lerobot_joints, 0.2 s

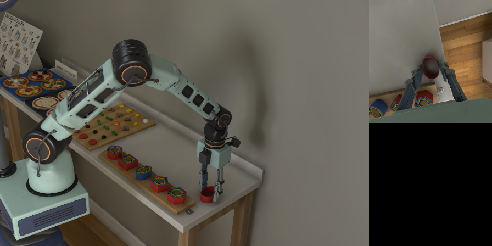R joints 49 39 35 103 -28 47 -10, 486 -192 29, 1 1 -100, 16 -99 -1, 48. Torso joints 366. Base. Camera -331 -1152 968, 52 71 -48, 82 -57 5
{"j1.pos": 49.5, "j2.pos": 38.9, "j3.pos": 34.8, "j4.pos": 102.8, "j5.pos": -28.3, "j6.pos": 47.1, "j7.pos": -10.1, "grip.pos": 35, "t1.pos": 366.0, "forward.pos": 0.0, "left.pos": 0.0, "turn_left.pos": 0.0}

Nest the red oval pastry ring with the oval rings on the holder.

{"j1.pos": 49.7, "j2.pos": 38.3, "j3.pos": 35.1, "j4.pos": 102.8, "j5.pos": -27.8, "j6.pos": 47.8, "j7.pos": -10.5, "grip.pos": 31, "t1.pos": 366.1, "forward.pos": 0.0, "left.pos": 0.2, "turn_left.pos": 0.0}
